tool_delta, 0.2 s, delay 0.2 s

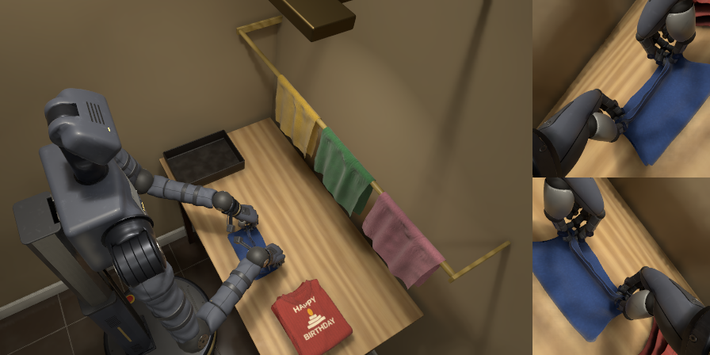R 65 1399 627, -6 100 -7, 64 9 77, 0, tips 16 44 122, 21 58 126, 4 55 124, -12 52 122, -27 54 109. L -19 1398 767, -9 100 -1, -98 -9 -18, 0, tips 16 -44 123, 21 -58 126, 4 -55 124, -13 -52 122, -28 -54 109. Base. Camera 2248, 3 81 59, 100 -4 0

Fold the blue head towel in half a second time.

R496513513506500503500t501510496i499490497m500498499r500500500l500500500 L496480514495500503500t501488495i500510497m500502499r500500500l500500500 B500500500
